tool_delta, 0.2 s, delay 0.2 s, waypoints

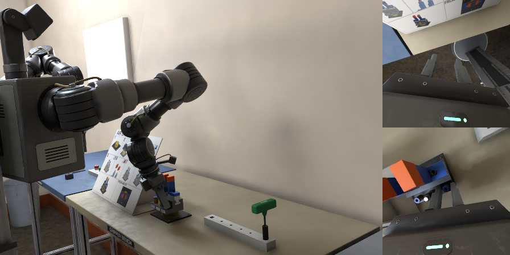R -121 438 1311, 30 94 14, 41 0 -91, 22. L -446 273 1532, 0 100 0, 9 0 -100, 44. Base. Camera 500, -1 14 99, 100 7 0

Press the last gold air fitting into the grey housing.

R509502470500499499500 L500500500501500501500 B500500500
